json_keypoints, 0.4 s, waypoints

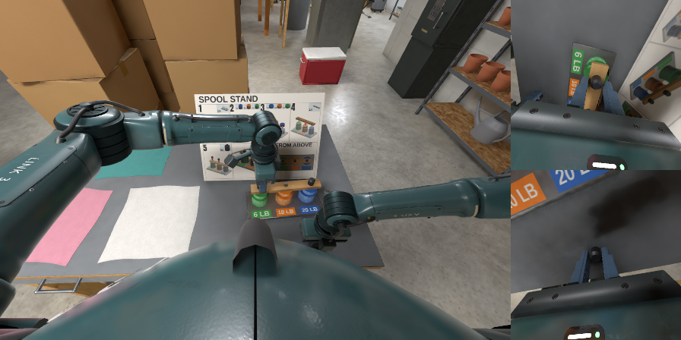R 303 -173 817, 1 1 -100, 0 -100 -1, 22. L 449 -19 910, 0 1 -100, 99 11 0, 28. Base. Head 0 50. Camera 106 0 1389, 64 0 -77, 0 -100 0
{"right": {"points": [302.2, -173.8, 936.6, 303.0, -151.8, 816.7, 303.0, -194.0, 816.4]}, "left": {"points": [448.7, -20.2, 1029.7, 472.9, -16.7, 909.7, 424.7, -22.0, 909.6]}, "base": [0.0, 0.0, 0.000], "head": [0.000, 0.879]}

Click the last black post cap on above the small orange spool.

{"right": {"points": [302.1, -173.6, 936.3, 303.0, -162.5, 816.4, 303.0, -182.9, 816.3]}, "left": {"points": [448.8, -19.5, 1030.4, 478.5, -16.0, 910.4, 419.1, -22.3, 910.4]}, "base": [0.0, -0.1, 0.000], "head": [0.000, 0.876]}
